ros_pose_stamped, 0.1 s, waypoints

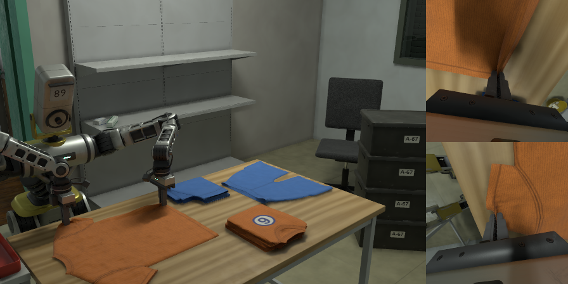R 326 -89 19, 0 0 -100, 100 0 0, 4. L 422 271 19, 0 0 -100, -100 0 0, 4. Base. Camera 1765 -606 778, -73 62 -30, 65 76 0
right_pose: {position: {x: 0.3264, y: -0.0886, z: 0.0189}, orientation: {x: 0.708, y: 0.707, z: 0.001, w: 0.001}}
right_gripper: {position: 0.0037}
left_pose: {position: {x: 0.4218, y: 0.2710, z: 0.0187}, orientation: {x: -0.708, y: 0.706, z: 0.000, w: 0.001}}
left_gripper: {position: 0.0038}
base: {forward: 0.0000, left: 0.0000, turn_left: 0.000}

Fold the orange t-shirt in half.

right_pose: {position: {x: 0.2905, y: -0.0845, z: 0.0189}, orientation: {x: 0.706, y: 0.708, z: 0.001, w: 0.000}}
right_gripper: {position: 0.0056}
left_pose: {position: {x: 0.3860, y: 0.2752, z: 0.0187}, orientation: {x: -0.708, y: 0.706, z: 0.002, w: -0.002}}
left_gripper: {position: 0.0051}
base: {forward: 0.0006, left: 0.0000, turn_left: 0.000}
